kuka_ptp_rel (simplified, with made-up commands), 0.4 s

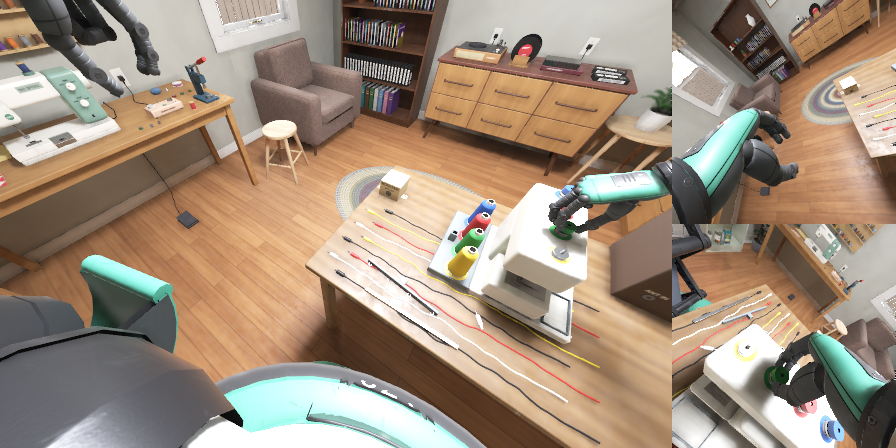R joints 84 50 -84 53 123 -84 -88, 549 -335 263, -1 -1 -100, 5 100 -1, 21, tips 15 28 124, 24 62 125, 6 64 125, -10 40 58, -21 40 53. L joints 113 107 -63 127 98 -89 22, 318 399 548, 13 0 -99, -99 0 -13, 40, tips 15 -19 125, 24 -74 126, 6 -74 125, -10 -40 66, -21 -40 59. Torso joints 332. Base. Head 20 48. Camera 93 27 644, 59 23 -77, 34 -94 -2

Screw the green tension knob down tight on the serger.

R: PTP_REL {A1 2.01, A2 15.39, A3 -5.62, A4 27.75, A5 -16.65, A6 29.91, A7 52.56}
R: GRIP(6.1)
R: SET_ring({ring_x 0.1, ring_y 0.8, ring_z -1.2})
R: SET_little({little_x -0.3, little_y 1.0, little_z -1.1})
L: PTP_REL {A1 -0.03, A2 -0.13, A3 0.02, A4 -0.15, A5 -0.03, A6 -0.04, A7 -0.02}
L: GRIP(39.9)
